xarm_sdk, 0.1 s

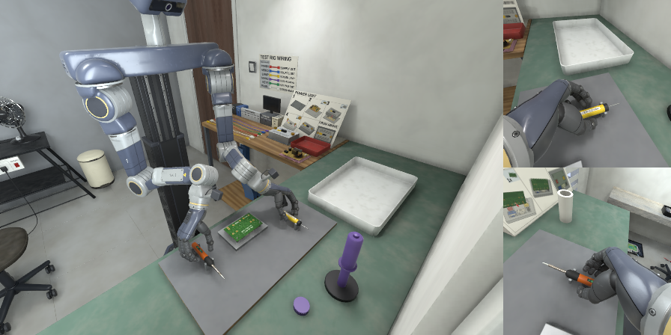R 452 -171 54, 38 9 -92, 0 -99 -10, 33, tips 15 22 125, 21 70 125, 4 71 126, -12 72 122, -28 74 109. L 531 149 54, 57 -9 -81, -1 -99 11, 33, tips 15 -23 125, 23 -71 125, 6 -71 125, -10 -40 66, -21 -39 60. Base. Camera 897 -364 631, -63 58 -52, 68 73 -2
right.set_servo_cartesian([451.8, -170.7, 53.9, -173.6, -21.9, -2.6])
right.set_gripper_position(294)
right.move_thumb(15.2, 22.5, 124.6)
right.move_index(20.7, 70.5, 125.4)
right.move_middle(4.2, 71.0, 125.5)
right.move_ring(-12.5, 71.6, 121.7)
right.move_little(-27.8, 73.6, 109.3)
left.set_servo_cartesian([531.1, 149.1, 53.9, 172.6, -34.8, 3.9])
left.set_gripper_position(290)
left.move_thumb(14.9, -23.1, 124.8)
left.move_index(23.5, -71.0, 125.5)
left.move_middle(6.3, -70.7, 125.2)
left.move_ring(-9.8, -40.0, 66.3)
left.move_little(-21.4, -39.2, 59.6)
base.move(0.0, 0.0, 0.0)

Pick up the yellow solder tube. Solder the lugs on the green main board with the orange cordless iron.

right.set_servo_cartesian([451.5, -170.6, 46.8, -173.6, -21.7, -2.5])
right.set_gripper_position(290)
right.move_thumb(15.2, 22.3, 124.5)
right.move_index(20.7, 70.2, 125.4)
right.move_middle(4.2, 70.9, 125.6)
right.move_ring(-12.5, 71.5, 121.7)
right.move_little(-27.7, 74.0, 109.5)
left.set_servo_cartesian([530.8, 149.2, 46.6, 172.6, -34.8, 3.5])
left.set_gripper_position(289)
left.move_thumb(14.7, -23.2, 124.8)
left.move_index(23.5, -70.5, 124.6)
left.move_middle(6.3, -70.3, 125.3)
left.move_ring(-9.9, -39.9, 66.6)
left.move_little(-21.1, -39.2, 60.2)
